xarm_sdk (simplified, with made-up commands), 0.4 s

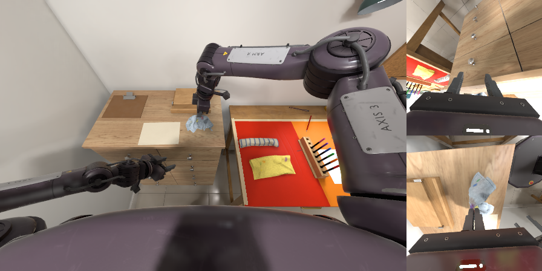R 575 20 1023, 6 19 -98, -100 -2 -7, 2. L 371 163 915, 49 -40 -77, 64 77 0, 50. Base. Head 0 56. Camera 127 2 1509, 56 0 -83, 0 -100 0
right.set_servo_cartesian([574.9, 20.4, 1023.3, -176.0, 10.8, -87.9])
right.set_gripper_position(15)
left.set_servo_cartesian([371.2, 163.0, 915.0, 179.8, 39.7, 140.3])
left.set_gripper_position(386)
base.move(0.0, 0.0, 0.0)
head.move(0.0, 56.0)

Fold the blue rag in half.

right.set_servo_cartesian([593.9, 17.9, 1011.8, -173.3, 11.1, -88.6])
right.set_gripper_position(13)
left.set_servo_cartesian([371.1, 163.2, 914.7, 179.8, 39.7, 140.4])
base.move(-0.1, -0.1, 0.0)
head.move(-0.1, 56.0)
